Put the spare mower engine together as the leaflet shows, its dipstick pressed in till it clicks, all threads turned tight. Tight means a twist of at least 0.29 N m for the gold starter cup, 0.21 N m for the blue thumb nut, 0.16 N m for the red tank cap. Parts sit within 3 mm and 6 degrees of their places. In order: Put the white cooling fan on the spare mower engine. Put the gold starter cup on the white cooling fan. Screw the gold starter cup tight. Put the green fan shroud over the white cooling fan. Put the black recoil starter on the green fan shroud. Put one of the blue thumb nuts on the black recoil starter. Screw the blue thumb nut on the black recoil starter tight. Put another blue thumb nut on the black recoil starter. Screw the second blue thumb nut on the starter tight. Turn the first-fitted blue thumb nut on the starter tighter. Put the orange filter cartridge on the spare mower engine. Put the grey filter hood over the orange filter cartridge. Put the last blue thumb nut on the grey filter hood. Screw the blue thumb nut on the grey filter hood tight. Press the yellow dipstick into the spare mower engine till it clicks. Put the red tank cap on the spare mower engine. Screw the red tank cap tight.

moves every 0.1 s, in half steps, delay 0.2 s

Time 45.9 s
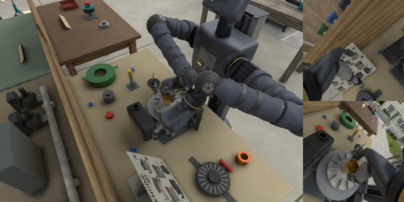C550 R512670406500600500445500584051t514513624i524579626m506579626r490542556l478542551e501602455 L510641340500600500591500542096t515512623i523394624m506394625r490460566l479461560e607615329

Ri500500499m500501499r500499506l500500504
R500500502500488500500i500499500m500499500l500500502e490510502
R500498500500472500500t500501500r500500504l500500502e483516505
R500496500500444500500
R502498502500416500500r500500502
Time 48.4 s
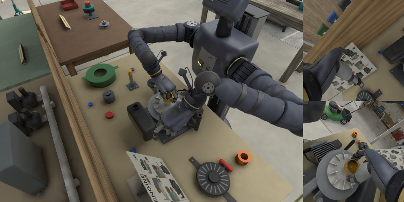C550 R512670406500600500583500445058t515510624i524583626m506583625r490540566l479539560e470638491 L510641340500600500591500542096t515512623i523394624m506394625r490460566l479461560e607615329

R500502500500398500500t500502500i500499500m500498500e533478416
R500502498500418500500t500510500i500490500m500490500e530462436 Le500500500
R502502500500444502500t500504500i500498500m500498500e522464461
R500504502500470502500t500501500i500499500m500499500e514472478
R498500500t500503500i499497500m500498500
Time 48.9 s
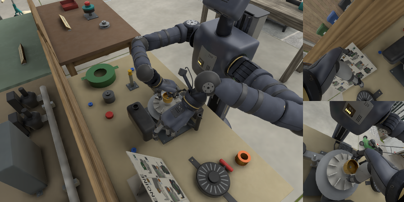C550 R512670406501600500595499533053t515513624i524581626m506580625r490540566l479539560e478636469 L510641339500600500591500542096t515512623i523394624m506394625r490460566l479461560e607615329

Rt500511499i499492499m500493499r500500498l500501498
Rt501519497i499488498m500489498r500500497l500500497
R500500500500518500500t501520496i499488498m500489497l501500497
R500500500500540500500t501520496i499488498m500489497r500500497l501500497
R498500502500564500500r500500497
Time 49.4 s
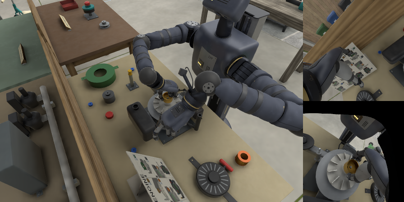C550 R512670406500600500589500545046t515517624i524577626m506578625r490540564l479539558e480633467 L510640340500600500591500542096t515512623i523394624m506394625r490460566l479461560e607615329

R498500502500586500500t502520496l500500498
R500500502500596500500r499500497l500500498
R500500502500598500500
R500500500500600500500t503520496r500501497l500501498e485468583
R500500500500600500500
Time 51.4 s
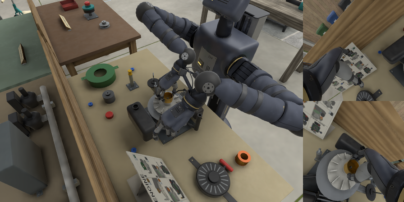C550 R512671406500600499407500463045t514517624i524576626m506577625r490542556l478541551e489597477 L510641340500600500591500542096t515512623i523394624m506394625r490460566l479461560e607615329

R500500498502600498500
R500500498502600498500
R500500498502592498500
R500500498502574498500e522500473
R500500498502552498500t504513498i499494499m500494499e533472485
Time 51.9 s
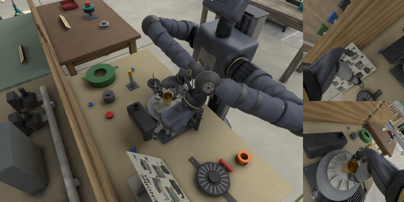C550 R512671406500600499416500555045t514517624i524576625m506577625r490543556l478542551e495606459 L510640340500600500591500542096t515512623i523394624m506394625r490460566l479461560e607616329

R500500498500526500500t501502500i500499500m500499500
R500500498500508498500t500499500i500501500m500501500e510490498
Rt500497500i500502500m500502500
Rt500497500i500503500m500503500
Rt501495500i500506500m500505500r500499501l500499501
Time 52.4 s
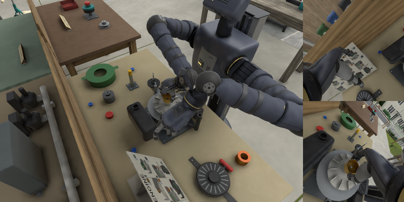C550 R512671406499600500445500583047t514515624i524577626m506578625r490543556l478542551e500603455 L510640340500600500591500542096t515512623i523394624m506394625r490460566l479461560e607616329

Rr500499502l501497503
Rr500498506l500499504
Rr500499504l501498504
R502498500500488500500r500498504l501499506e490510502
R502496500500470500500r500498504e483514507
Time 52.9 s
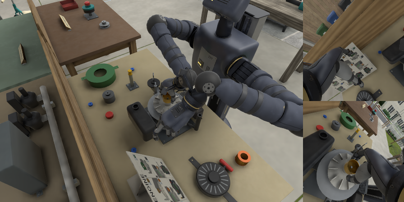C550 R512671405500600500445500583058t514510624i524583626m506583625r490542558l478540553e500603455 L510641340500600500591500542096t515512623i523394624m506394625r490460566l479461560e607616329

R502496502500442500500
R502498502500414500500t500501500r500500502
R502498502500402500500r500500502l500500501
R502498502500400500500r500501501
R500500502500398500500r500501501
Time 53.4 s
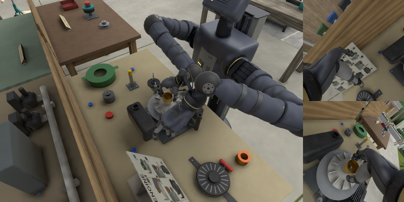C550 R512670406500600500415500552059t515510624i524583626m506584625r490539564l479539559e497603459 L510641340500600500591500542096t515512623i523394624m506394625r490460566l479461560e607616329

R498500502500398500500r500501501
R500500502500400500500e442532576
R500500502500400500500
R500500502500398500500
R500500502500398498500
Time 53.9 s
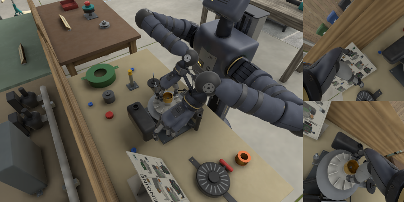C550 R512670406500600500409500459058t515510624i524583626m506584625r490540566l479539560e484605476 L510641340500600500591500542096t515512623i523394624m506394625r490460566l479461560e607615329

R500500500500404498500e465546580
R498500500498410500500
R498500500498412498500
R498500500500414498500
R498500500500416500500
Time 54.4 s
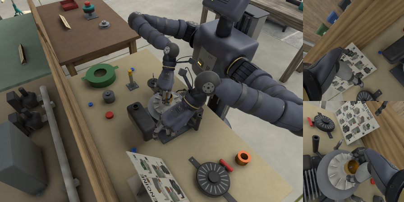C550 R512670406499600500480500402058t515510624i524583626m506584625r490540566l479539560e473617498 L510641340500600500591500542096t515512623i523394624m506394625r490460566l479461560e607615329

R498500500500414500500e490564486
R498502498500412500500
R498502498500406500500
R500500500500400500500
R502500500500398500500
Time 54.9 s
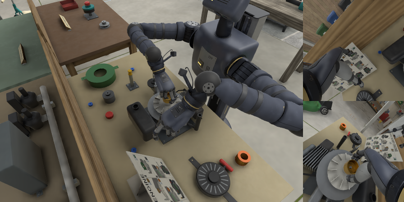C550 R512670406500600500558500419058t515510624i524583626m506584625r490540566l479539560e470633498 L510641340500600500591500542096t515512623i523394624m506394625r490460566l479461560e607616329

R500500498500398500500e524510413 Le498500500
R500500498500398502500
R500500500500398502500t500503500i500498500m500497500e536480414
R500502500500420502500t500510500i500489500m500489500e530464436 Le500500500
R500502500502448502500t501505500i499498500m500498500e523458459
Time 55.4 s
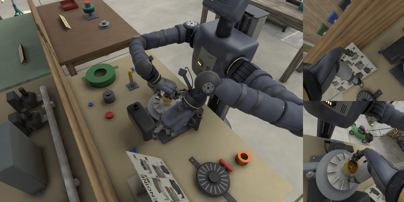C550 R512670406501600500600499502058t515510624i524583626m506584625r490540566l479539560e475640476 L510641340500600500591500542096t515512623i523394624m506394625r490460566l479461560e607616329

R500502502502472502500t500501500i499499500m500499500
Rt500503499i499497499m500498499
Rt501512499i500492499m500492499r500500498l500501498
R500500500500504500500t501519497i500489499m500489498r500500497l501500497
R500500500500520500500t502520497i499489499l501500497e491496517
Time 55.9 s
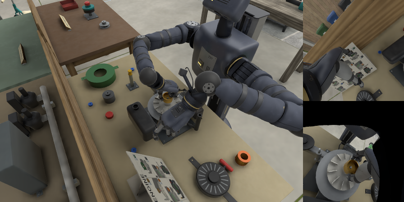C550 R512671406500600500589500545049t515515624i523579626m506579625r490540566l479539560e480634467 L510641340500600500591500542096t515512623i523394624m506394625r490460566l479461560e607616329

R500500500498542500500t502521496i499488498m500489497r500500497l501501497
R500502500498566500500r500500497l501500497
R498502502500586500500l500500498
R498500502500596500500r500500497l500500498
R500500502500600500500
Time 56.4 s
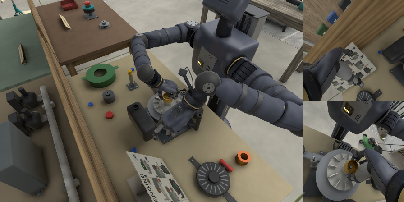C550 R512671406500600500599500516045t515517624i524576625m507576625r490540562l479540555e476634474 L510641340500600500591500542096t515512623i523394624m506394625r490460566l479461560e607615329

R500500502500600500500r500501497l500501498e485468585
R500500502500598500500
R500500502498592500500e502440563
R500500502498584500500t504521496i498489498r499501498l500501498
R500500502500580500500
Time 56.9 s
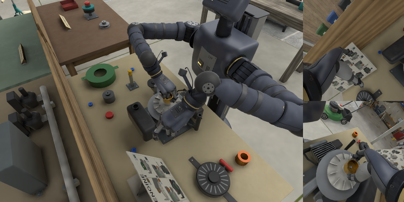C550 R512671406500600501571501430045t514517624i525576625m507576625r491541558l479540553e470628496 L510641340500600500591500542096t515512623i523394624m506394625r490460566l479461560e607616329

R502500500500578500500
R502500500500576502500r500502499
R502502502502578502500e520456475
R502502500502584500500e512480461
R502500500500590500500
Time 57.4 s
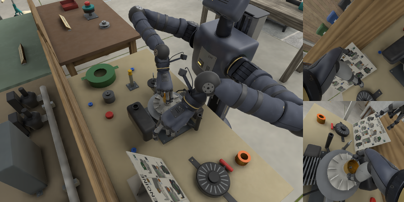C550 R512671406500600500503500400045t515517624i524576625m506576625r490542556l478541551e475609501 L510641340500600500591500542096t515512623i523394624m506394625r490460566l479461560e607615329

R502500500500594502500
R502502500502598502500
R502500498502600502500e555460407
R502500498502600502500
R502500498502600502500
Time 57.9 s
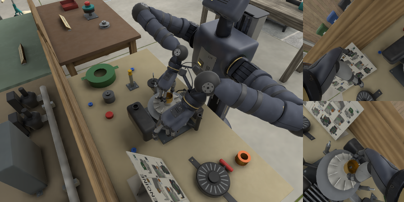C550 R512671406501600499426500433045t515517624i524577625m506576625r490543556l478541551e482601486 L510641340500600500591500542096t515512623i523394624m506394625r490460566l479461560e607616329

R502500498502600500500e521538416
R502500498502600500500e510558425
R502502498502600500500
R502500498504600501500
R502500498502590500500
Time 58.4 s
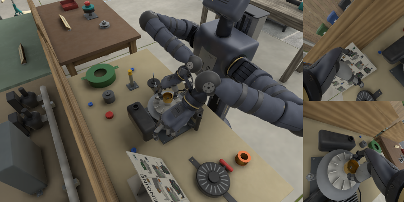C550 R512671406501600499402501522045t514517624i524577625m506576625r490543556l478541551e492604464 L510640340500600500591500542096t515512623i523394624m506394625r490460566l479461560e607616329

R502502498502570500500e522500475
R500500498502548498500t502511498i499493499m500494499e535468485
R500500498500524500500t500501500i500499500m500499500
R500500498500508500500t500499500i500501500m500501500e513486496
Rt500497500i500502500m500502500
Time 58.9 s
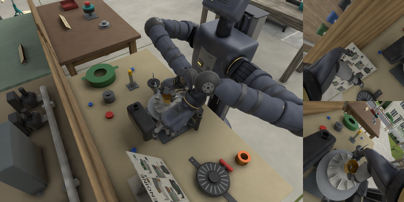C550 R512671406500600500442500582045t515517624i524577625m506576625r490543556l478541551e499604455 L510641340500600500591500542096t515512623i523394624m506394625r490460566l479461560e607616329

Rt501496500i500503500m500503500
Rt501494500i500505500m500505500r500499502l500499501
Rt500496500m500505500r500498504l500499503
Rt500498500m500503500r500496505l501498507
R502498502500488500500r500498506e491510503
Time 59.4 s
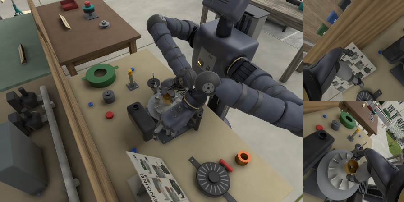C550 R512671405500600500445500584054t515512624i524581625m506581625r490543556l478541551e501602455 L510641340500600500591500542096t515512623i523394624m506394625r490460566l479461560e607615329

R502496500500472500500l500500503e483516505
R500498500500444500500r500500502l500500502
R500500502500416500500r500500502l500500502
R500498502500402502500r500500502
R502498502500400502500r500500502
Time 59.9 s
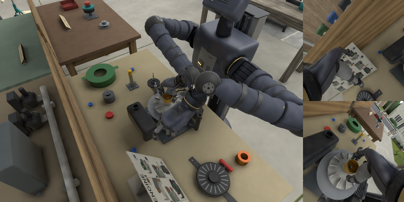C550 R512671405500600500427500568059t515510624i524584625m506584625r490540563l478540557e498604457 L510641340500600500591500542096t515512623i523394624m506394625r490460566l479461560e607615329

R500500502500400500500r500500502
R500500502500398500500
R500500502500398500500e444530576
R500500502500400500500
R498500502500400500500
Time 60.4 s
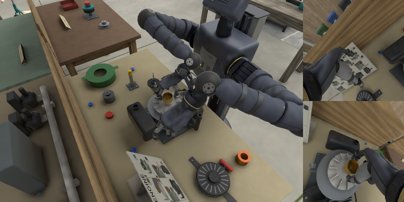C550 R512671406500600500402500479059t515510624i524584625m506584625r490540566l478539559e488602472 L510641340500600500591500542096t515512623i523394624m506394625r490460566l479461560e607615329

R500500502500398498500
R500500502500402498500
R498500500500408500500e476542563
R498500500500414500500
R498500500500418498500
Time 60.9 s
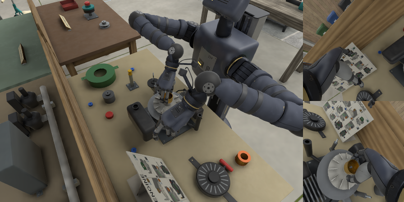C550 R513670406500600500462500407059t515510624i524584625m506584625r490540566l478539559e474615494 L510641340500600500591500542096t515512623i523394624m506394625r490460566l479461560e607616329

R498500500500418498500
R498500500500418500500e490544498
R498500498498418500500
R500500498500414500500
R500502500500406500500e503542440
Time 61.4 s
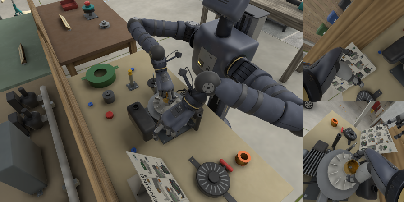C550 R512670406500600500540500408059t515510624i524584625m506584625r490540566l478539559e470627501 L510641340500600500591500542096t515512623i523394624m506394625r490460566l479461560e607616329

R500502500500400500500
R500500498500398500500
R500500498500396500500e526512411
R500500498500396502500
R500500500500410502500t500508500i500492500m500492500e535484420
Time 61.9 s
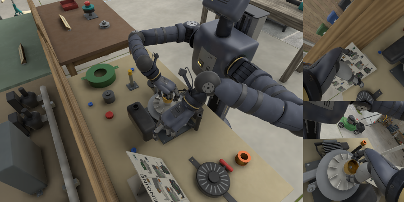C550 R512670406501600500597499475059t515510624i524584625m506584625r490540566l478539559e472638484 L510641340500600500591500542096t515512623i523394624m506394625r490460566l479461560e607616329

R500504500502436502500t500503500i499499500m500499500e526476451
R500502500500464502500t501509500i499496500m500496500r500501498l500500499
R500502502500486502500t500504500i500495500m500495500r500501500l501500500
Rt500499500i500495500m500495500
R500500500i500499500m500498500r500500501l500500501
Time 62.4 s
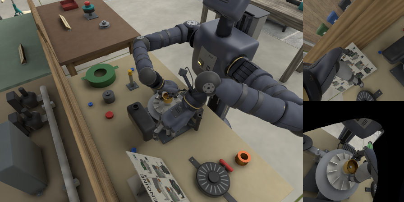C550 R512671405501600500590500544051t515515624i523580625m506581625r490540566l478539559e479635467 L510640339500600500591500542096t515512623i523394624m506394625r490460566l479461560e607615329

R500500500500512500500t501508499i500498500m500497499r500500499l500500499e497492508
R498500500500532500500t501516498i499493499m500493498r500500497l500500497
R498500502500556500500t502522496i499490498m500490497
R500498502500580500500r500500497
R500498502500594500500i499488498m499488497r500500497l501501498
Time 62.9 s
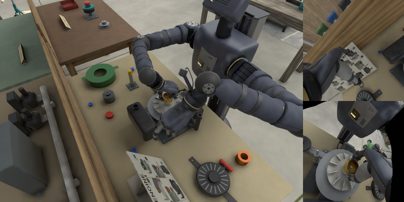C550 R512671406500600500594500535046t514516624i524577626m506577625r490541565l479539558e478635469 L510641340500600500591500542096t515512623i523394624m506394625r490460566l479461560e607616329

R500498502498598500500t503520496l501501498
R500498502498600500500r500500497l501501498
R500498502498600500500m500489497l500500498e487464583
R502498502498596500500r499500497l500500498
R502498502498590500500e506434552
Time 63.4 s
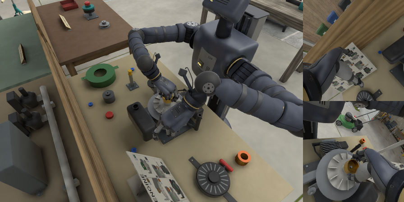C550 R512671406500600500587500451045t514517624i524577625m506576625r491541561l479540555e471634490 L510641340500600500591500542096t515512623i523394624m506394625r490460566l479461560e607616329

R502498502500584500500r500501498l500501498
R502498500500580500500
R502498500500578500500
R504500501500578500500t504520496r499501499l500501499e517454480
R504500501500584502500e510484461
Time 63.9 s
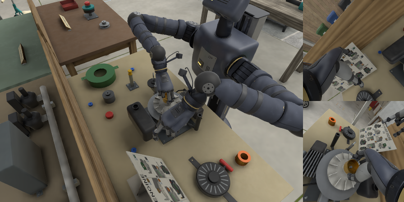C550 R512671406500600500521500402045t514517624i524576625m506576625r490541557l479541552e473617502 L510641340500600500591500542096t515512623i523394624m506394625r490460566l479461560e607616329

R502498500500590502500
R502498500500596500500i498489498r500501499
R504498499500600502500
R504498499502600502500e549460405
R502498498502600502500
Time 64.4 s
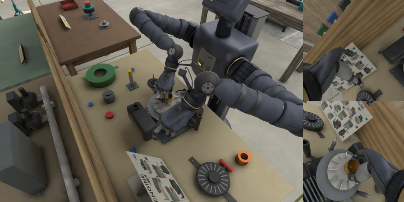C550 R512671406501600500443500418045t514517624i524577625m506576625r490542556l478542551e478608491 L510641340500600500591500542096t515512623i523394624m506394625r490460566l479461560e607616329

R502498498502600502500
R502498498502600502500e535518418
R503498496502600500500
R501498496502598500500
R500498498502598500500
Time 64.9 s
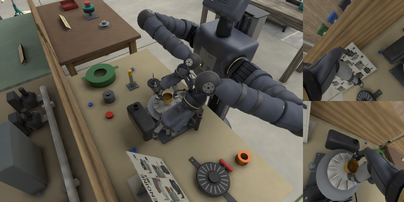C550 R512671406500600500400500499045t514517624i524577625m506576625r490543556l478542551e489604468 L510641340500600500591500542096t515512623i523394624m506394625r490460566l479461560e607616329

R500498498500594502500
R500500498502576502500t505521496e520506473
R500498498502554500500t504514498i499493499m500493499e539462484
R500498498500528500500t501503500i500498500m500498500e535456493
R500498498500510500500t500499500i500501500m500501500
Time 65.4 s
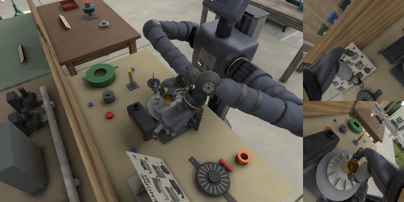C550 R512671406500600500435500576045t514517624i524576625m506576625r490543556l478542551e496608456 L510641340500600500591500542096t515512623i523394624m506394625r490460566l479461560e607616329

Rt500497500i500502500m500502500
Rt500496500i500503500m500503500
Rt500495500i500505500m500505500r500500501l500500501
Rt501496500m501505500r500500503l500498504
Rm501503500r500499504l500499503
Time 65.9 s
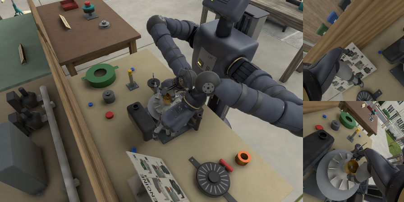C550 R512671406500600500445500584050t514514624i524579625m505580626r490543556l478542551e501603455 L510641340500600500591500542096t515512623i523394624m506394625r490460566l479461560e607616329

R500500502500494500500r500498507l501498505
R500498500500480500500r500499504l500500503e487510506
R500496500500462500500r500501503l500500503
R500498502500434500500r500500502l500500502
R500498502498412500500r500499503
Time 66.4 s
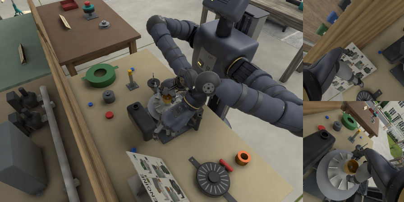C550 R512671405500600500439500579058t515510624i524583625m506584626r490541563l478540556e499604455 L510641340500600500591500542096t515512623i523394624m506394625r490460566l479461560e607616329

R502498502500406500500
R502500502500404500500l501500501e460504548
R500500500500404500500
R498500500500404500500l500499501
R500500502500404500500l500499501e448526575
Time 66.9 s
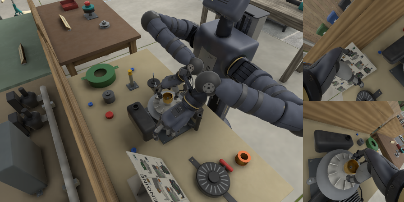C550 R512671406500600500401500512058t515510624i524583625m506584626r490540566l478540558e492602465 L510640340500600500591500542096t515512623i523394624m506394625r490460566l479461560e607616329

R502500502500406500500
R500500502500406500500
R498500502500404498500e458540587
R498500502500404498500
R500500502500406500500
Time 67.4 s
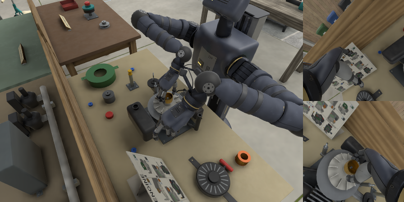C550 R512671406500600500430500428058t515510624i524583625m506584626r490540566l478539560e478609485 L510641340500600500591500542096t515512623i523394624m506394625r490460566l479461560e607616329

R498500500498410500500
R498500500500416498500
R498500500500418498500
R498500498500416500500e487572490
R498502498500412500500
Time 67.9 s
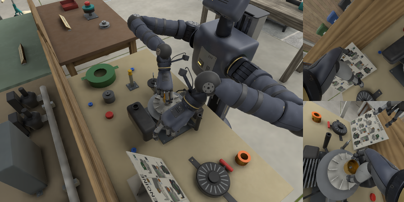C550 R512671406500600500511500401058t515510624i524583625m506584626r490540566l478539560e471622501 L510641340500600500591500542096t515512623i523394624m506394625r490460566l479461560e607615329

R500502500500408500500t500501500i499499500m500499500
R500502500500420500500t500510500i499491500m500490500
R500502500500442500500t500504500i500498500m500498499
R500502500500468500500t501510500i500495500m500496499r500500498l501500498
R500502500500488500500t500499500i500495500m500499500r500500501l501500500
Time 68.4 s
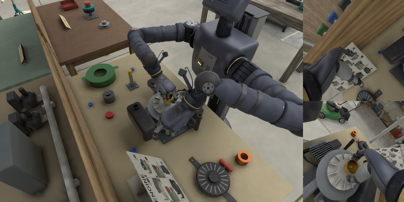C550 R512671406500600500579500439054t515512624i524581625m506581626r490540566l478539560e470638492 L510641340500600500591500542096t515512623i523394624m506394625r490460566l479461560e607615329

Ri500495500m500500501r500500501
R500500500500502500500t500504500i500499500m500499500r500500501l500500501
R500500500500516502500t501514498i500496499m500495498r500500498l500501498
R498500500500536502500t501522496i499493498m500491497r500500497l500500497
R500500502500558500500i499491498r500500497
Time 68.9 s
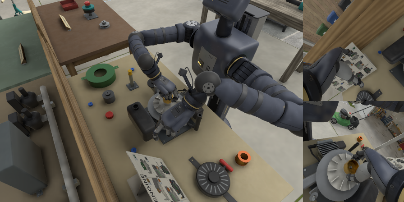C550 R512671406501600500587500451049t515514624i524577626m506579626r490540566l479539559e471640489 L510641340500600500591500542096t515512623i523394624m506394625r490460566l479461560e607615329

R502500500500578500500t502521496i498489499m500491499r500500497l501500498e496452552
R502500500500588500500m500490498r500500497l501501498e503426545
R502500500498586500500t503521496r500500497l501501498
R502500500498584500500r500500497l500500498
R502500500500584498500e510462487
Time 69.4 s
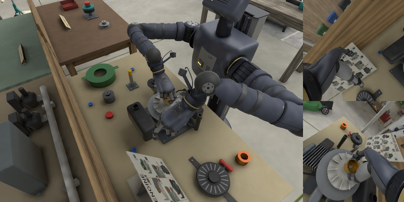C550 R512671406500600501545501410045t514517624i524577625m506577625r490540562l479540556e470630500 L510641340500600500591500542096t515512623i523394624m506394625r490460566l479461560e607616329

R502500500500584498500t504521496r500501497l500500498e506494464
R502500498500588500500
R502500498502596500500
R502500498502604500500r499501498l500501499
R502500498502606500500e543452406
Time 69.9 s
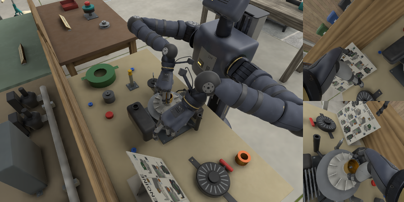C550 R512671406500600499466500406045t514517624i524577626m506577625r490541558l479540553e472621495 L510640340500600500591500542096t515512623i523394624m506394625r490460566l479461560e607615329

R502500498502606500500e551456405
R502500498502606500500t505521496r500502499l500501499e560450412
R500500498502606500500e561460421
R500500498502606500500e554482427
R501500496502606500500e546496436
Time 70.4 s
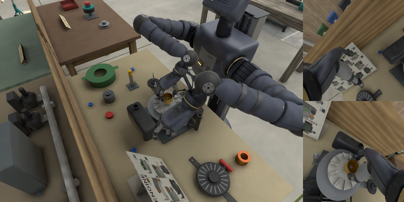C550 R512671406500600499403500477045t514517624i524577626m506577625r490542556l478541552e484608472 L510641340500600500591500542096t515512623i523394624m506394625r490460566l479461560e607616329

R501500496502606498500
R500500498500598498500
R500500498502576498500e522504473
R500500498502552498500t504513498i499494499m500495499e537466486
R500500498500526498500t501502500i500499500m500499500e529464494
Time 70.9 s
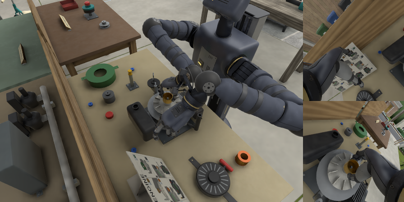C550 R512671406499600499426500568045t514517624i524577626m506577625r490543556l478542551e495608457 L510640340500600500591500542096t515512623i523394624m506394625r490460566l479461560e607615329

R500500498500510498500t500499500i500501500m500501500
Rt500497500i500502500m500502500
Rt500496500i500503500m500503500
Rt501494500i500506500m500505500r500499501l500499501
Ri500505500m500505500r500499502
